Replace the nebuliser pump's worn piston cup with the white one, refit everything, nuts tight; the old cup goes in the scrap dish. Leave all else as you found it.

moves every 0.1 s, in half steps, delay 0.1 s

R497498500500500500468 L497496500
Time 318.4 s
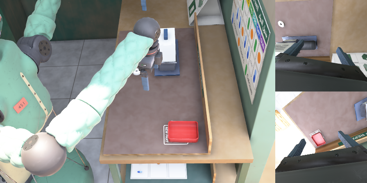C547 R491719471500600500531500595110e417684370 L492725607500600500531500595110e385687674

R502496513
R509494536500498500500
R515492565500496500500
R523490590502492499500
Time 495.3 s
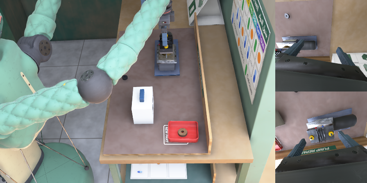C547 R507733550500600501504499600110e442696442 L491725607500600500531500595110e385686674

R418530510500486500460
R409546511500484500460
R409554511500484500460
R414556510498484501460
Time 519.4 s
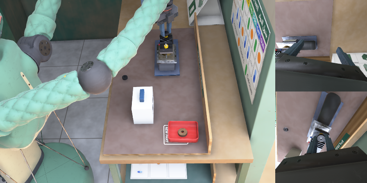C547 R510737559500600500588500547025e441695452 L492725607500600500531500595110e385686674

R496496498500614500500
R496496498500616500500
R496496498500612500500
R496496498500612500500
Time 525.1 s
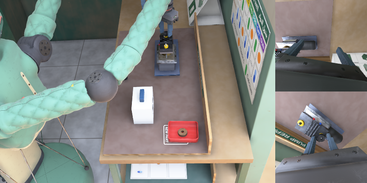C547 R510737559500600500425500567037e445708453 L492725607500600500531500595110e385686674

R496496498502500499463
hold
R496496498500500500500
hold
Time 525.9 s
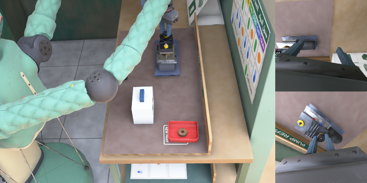C547 R510737559500600500431499573026e444705453 L492725607500600500531500595110e385686674

R498496497499616498500
R499496498500616500500
R498496497500616500500
R498496497499616498500e494486522
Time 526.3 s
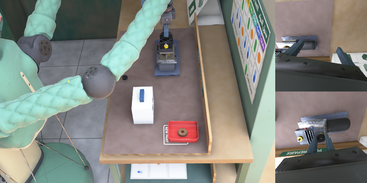C547 R510737559500600500504500600025e443701452 L492725607500600500531500595110e385686674

R498496497499616498500
R498496497500616500500
R498496497500616500500
R498496497500614500500
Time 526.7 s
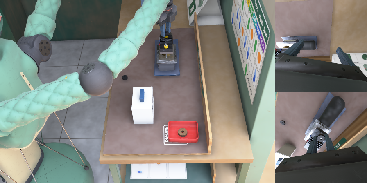C547 R510737559500600500577500564025e442697452 L492725607500600500531500595110e385686674

R498496497498618501500
R498496497498614501500e490484527
R498496497500616500500
R498496497500614500500
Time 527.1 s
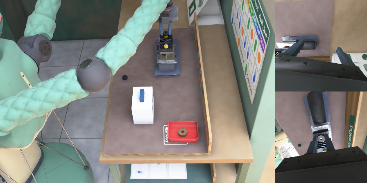C547 R510737559500600500599500487025e440693453 L492725607500600500531500595110e385686674

R498496497498608501500e497502527
R498496497498608501500
R496496498500612500500
R496496498500614500500
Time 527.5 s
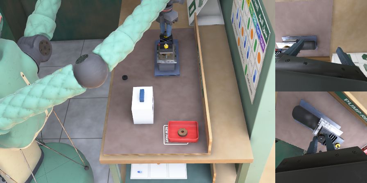C547 R510737559500600500560500420025e439689454 L492725607500600500531500595110e385686674

R496496498500614500500
R496496498500614500500
R496496498500616500500
R496496498500612500500
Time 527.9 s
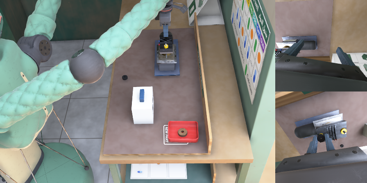C547 R510737559500600500482500402025e436684455 L492725607500600500531500595110e385686674

R496496498500610500500
R496496498500606500500e497502527
R496496498500606500500e507518520
R496496498500604500500e511524519
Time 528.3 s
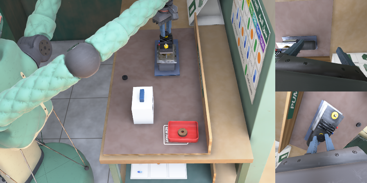C547 R510737559500600500418500443025e434679456 L492725607500600500531500595110e385686674

R496496498500602500500
R496496498500594500500e503512525
R497496500500560500500
R497496500500524500500
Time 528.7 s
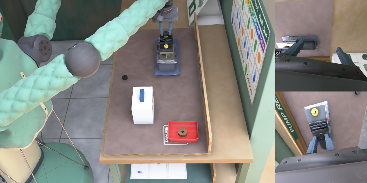C547 R510737559500600500401500512025e433679456 L492725607500600500531500595110e385686674

hold
hold
R497496500500500500517
hold
hold
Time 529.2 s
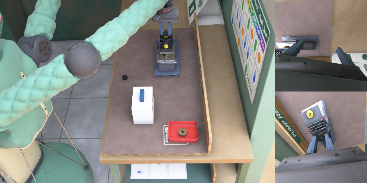C547 R510737559500600500403500523025e433679457 L492725607500600500531500595110e385686674

hold
R496494498
R495476496500498500500
R494460495
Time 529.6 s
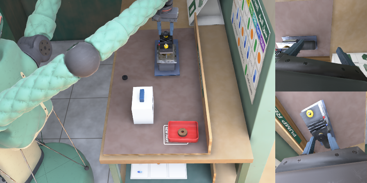C547 R510737559500600500403500522042e433679457 L492725607500600500531500595110e385686674

R480458490500492500500
R467468482500484500500
R455484476500474500500
R452500471500468500500
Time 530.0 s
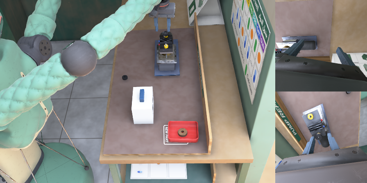C547 R506730557500600500401500514042e432675454 L491725607500600500531500595110e385686674

R451514473500464500500
R452518475501464502500
R452520475501464502500
R454522477500464500500
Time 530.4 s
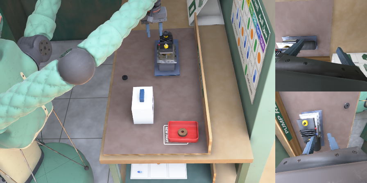C547 R496733552500600500401500488042e432673443 L492725607500600500531500595110e385686674

R454524477500464500500
R455526476500462500500
R456526477500464500500
R456528477500464500500
